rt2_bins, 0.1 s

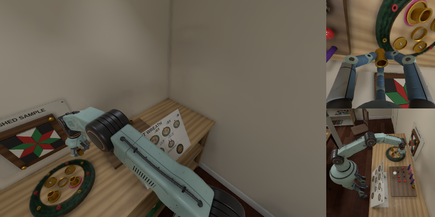R 692 187 137, 16 15 -98, 26 95 19, 23, tips 0 -19 146, 17 10 146, -17 9 146. Base. Camera 30 148 782, 56 -57 -60, -71 -70 0

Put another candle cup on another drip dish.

0 126 147 123 129 129 139 241 128 128 128 128 128 128 128 128 128 128 128 128
